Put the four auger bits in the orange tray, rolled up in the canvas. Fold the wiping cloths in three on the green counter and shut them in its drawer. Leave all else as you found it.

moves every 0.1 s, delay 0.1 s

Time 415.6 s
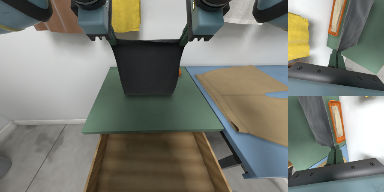C545 R532526337499578563499437578002e599514282 L474526335500578562501562422002e405514284 E500545

R502519480492500499500 L499519480493500500500e495503499
R502519480492500499500 L499520480492499500500e493500497
R502521479492500499500e506502497 L498521479492499501500e494497496
R502521479492500500500e508497494 L498520479492500501500e494499497
R502520478492501500500e506499496 L499520478492500500500
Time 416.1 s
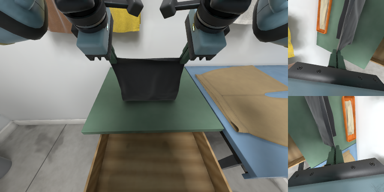C545 R532538325499586550499450586002e603516281 L474538323500586551500551414002e402514282 E500545

R502520479492501499500e504504499 L499521479492499500500
R502520481492500499500e504507500 L498521481491499501500
R503519482492500499500e504507500 L498519482491500501500
R503518483492500500500e503507500 L498518483492500501500
R502517484493501500500 L498517484494500501500
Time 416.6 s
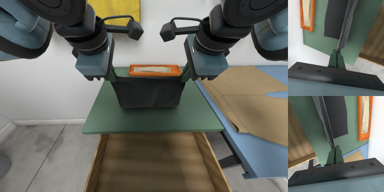C545 R532547315499592539499461592002e604519281 L474547313500592539501539408002e400517283 E500545

R502516485494501499500 L498517485494499501500e495500498
R502515486494500499500 L498516486494500500500e494494495
R502515487494500499500 L498514487494500500500e497497497
R502515487493500499500 L498514487493500501500e498503500
R503514488493500499500 L498515489493499501500
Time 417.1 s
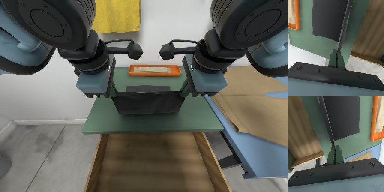C545 R532556307499596529499471596002e605522281 L474555305501596529500529404002e399518282 E500545

R503512490494501499500 L498513490494499501500
R502508494 L498508494
L498503498
hold
L498500500
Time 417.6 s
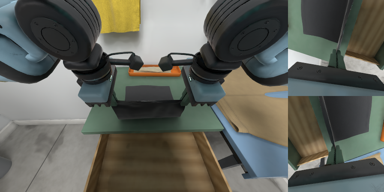C545 R532561303500598521499479598002e606525282 L474560301500598521501521402002e398520283 E500545

hold
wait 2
R501503504495500500500 L498502505495500501500
R500505508490500500500 L499505509491500501500
R500507511488500499500 L500508511489500501500
R499508512489500499500e493500505 L500509511488500501500
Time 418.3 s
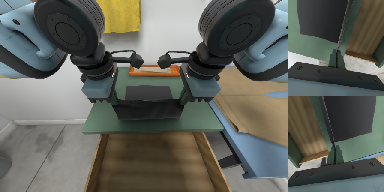C545 R532562305499599512499488599002e605526283 L474562303500599513501513401002e399522284 E500545

R499508512489500499500e493494503 L500508512488500501500e504504503
R499508511489500500500e492497504 L500509512489500501500e507509505
R499510512489500500500 L500510513490500500500e510512507
R500511514489500500500 L500511514489500500500e511511507
R500512514489500500500 L499512515489500500500e511508506
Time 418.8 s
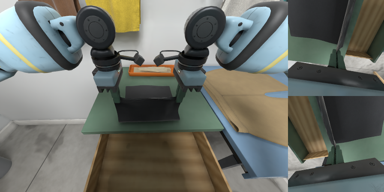C545 R532567312500599490499510599002e599527286 L474567310500599490501490401002e404527287 E500545

R499513514489500499500e486502507 L500513514489500500500
R499513514489499499500e485499507 L500514514489500500500e514505506
R499515514489500500500e484504507 L500515514489500500500e514503506
R500516514488500500500e483509508 L500516514489500500500e516504506
R500518513487500500500e481509508 L500518513488500500500
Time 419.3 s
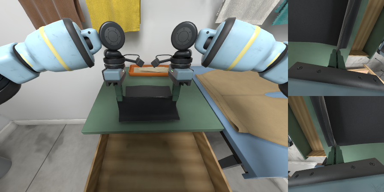C545 R532574319500596471499529596002e593529289 L474574317500596471501471404002e410530290 E500545

R499519512487500500500e479505508 L500519512488500500500e521508507
R499518510488500500500e478503507 L500519511488500500500e521506506
R499515507492500500500e482503506 L500515508492500500500
R500513506495500500500e487504504 L500513506495500500500
R500511504497500500500e490505504 L500510504497500501500
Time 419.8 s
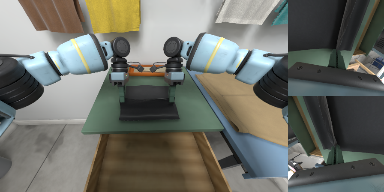C545 R532584325500588452499548588002e581533293 L474584323500588452501452412002e421535293 E500545

R500509503497500499500 L499509503497500501500
R500505501 L500506502498500500500
hold
R500500500
hold
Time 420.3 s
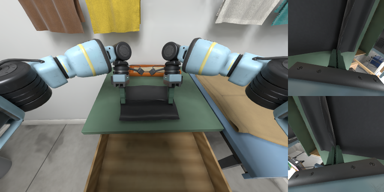C545 R532586325501587450499550587002e579534294 L474586324500586450501450414002e423537294 E500545

hold
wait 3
R503500501500500501500 L502500500
R505500501500500501510 L504500501500500499510
R504500501500500501504 L504500501501500499505
R501500501501500500500 L502500500501500500505
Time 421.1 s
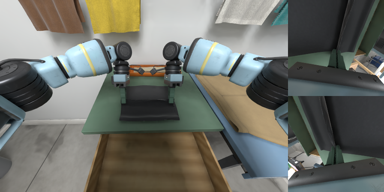C545 R533586326500587450499550587012e580534294 L475586324501587450501450413009e424537294 E500545

L500500500502500500500
R500500500502500500509 L500500500502500500507
L499500501
R500500501502500500500 L500500501502500500500
R500500502506500500500 L500500502506500500500
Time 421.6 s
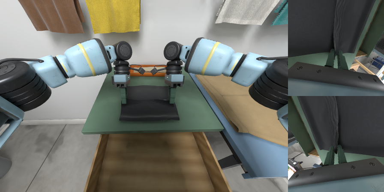C545 R533587326500588452499548588012e581534293 L475586324501588453501453412012e422536294 E500545

R500500504511500500500 L500500504510500500500
R500500506513500500500 L500500506512500500500
R499502509512500501500 L500501509513500500500
R500502511512500501500e508492497 L500501511513500500500
R500500511512500500505 L500500512512499500505
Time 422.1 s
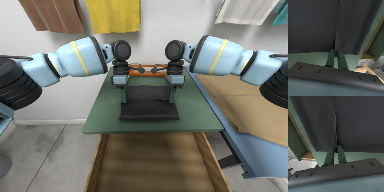C545 R533587329500595470499530595012e587531292 L475587327500596471501471404012e417534292 E500545

R500496512511500500500 L500497512510500500500e496491498
R500494513508500500506 L499493513508500500505
R500492515507500500500 L499490515507500500500
R500491517507500500500 L499490516507500500503
R501493519506501500500 L500493519506500500500
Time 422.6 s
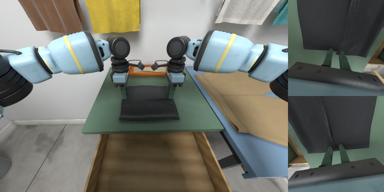C545 R533584336500599487499513599022e587527291 L475584335500599487501487401024e416529292 E500545

R501496521505500501505 L500496521505500500503
R500499523505500501500 L499498523505500500500
R500499523505500500503 L499499523505500500500
R500499521504500500500 L499499521505500500500
R501500518504500500500e490498503 L500500518505500500500
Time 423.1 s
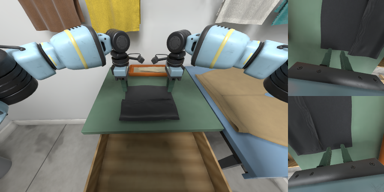C545 R534582347500600496499504600030e584527292 L474582345500600496501496400027e420529293 E500545

R500503514503500500500 L500502515
R499504511 L500505512501500500503
R499508509 L500508509
R500509507 L499509506
R500507503 L500506503
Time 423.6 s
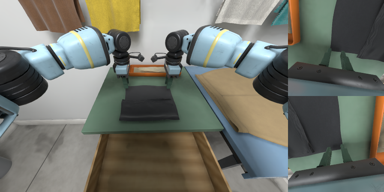C545 R534585355500600500499500600030e578529293 L474584353500600500501500400030e425532294 E500545

R500503501
R500500500
hold
hold
hold
R502502503 L500503502
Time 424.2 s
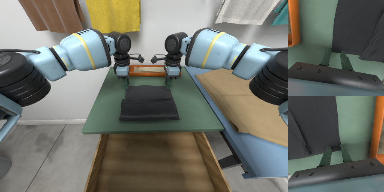C545 R534586355500600500499500600030e578530293 L474585353500600500501500400030e425532294 E500545

R504505505 L501507503
R503506504500501500500 L501508502
R501505502 L500505501
R499503500 L500503500
R499502499 L500503500e501496500
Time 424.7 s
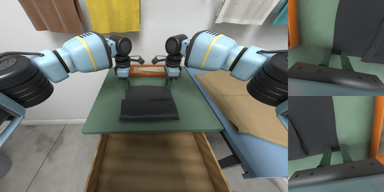C545 R535588357500600500500500600030e577531294 L474588354500600500501500400030e426534294 E500545

R500501500 Le501496500
hold
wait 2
R500501500
R500502500 L500502500
R500503500 L500503500
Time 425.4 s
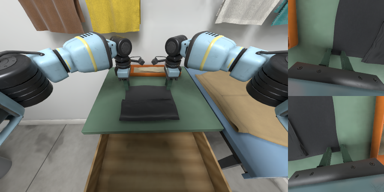C545 R535589357500600500500500600030e578531294 L475589354500600500501500400030e426533294 E500545

R500503500 L500504500
R500504500 L500504501
hold
L500504500
hold
hold
